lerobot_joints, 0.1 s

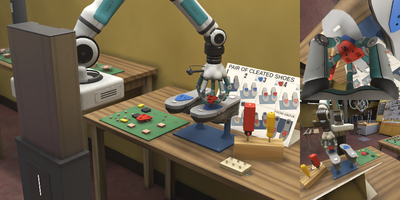R joints 29 31 107 0 42 -29, 510 -252 220, 0 0 -100, 100 0 0, 72, tips 0 -46 147, 33 -12 145, 25 35 146, -27 35 147, -32 -11 144. Torso joints 763. Base. Camera -800 -1197 809, 66 66 -35, 70 -71 -2
{"j1.pos": 29.2, "j2.pos": 30.8, "j3.pos": 107.0, "j4.pos": -0.2, "j5.pos": 42.1, "j6.pos": -28.9, "grip.pos": 46, "thumb_x.pos": 0.0, "thumb_y.pos": -45.8, "thumb_z.pos": 146.9, "index_x.pos": 33.3, "index_y.pos": -11.5, "index_z.pos": 144.8, "middle_x.pos": 25.4, "middle_y.pos": 34.7, "middle_z.pos": 146.3, "ring_x.pos": -26.5, "ring_y.pos": 34.8, "ring_z.pos": 146.7, "little_x.pos": -31.9, "little_y.pos": -10.7, "little_z.pos": 144.0, "t1.pos": 763.4, "forward.pos": 0.0, "left.pos": 0.0, "turn_left.pos": 0.0}

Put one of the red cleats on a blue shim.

{"j1.pos": 29.2, "j2.pos": 31.1, "j3.pos": 107.0, "j4.pos": -0.2, "j5.pos": 41.9, "j6.pos": -28.6, "grip.pos": 36, "thumb_x.pos": 0.0, "thumb_y.pos": -33.2, "thumb_z.pos": 144.2, "index_x.pos": 27.3, "index_y.pos": -10.5, "index_z.pos": 142.8, "middle_x.pos": 22.9, "middle_y.pos": 23.9, "middle_z.pos": 143.1, "ring_x.pos": -22.9, "ring_y.pos": 22.9, "ring_z.pos": 144.1, "little_x.pos": -27.9, "little_y.pos": -10.7, "little_z.pos": 143.0, "t1.pos": 763.4, "forward.pos": 0.0, "left.pos": 0.0, "turn_left.pos": 0.0}
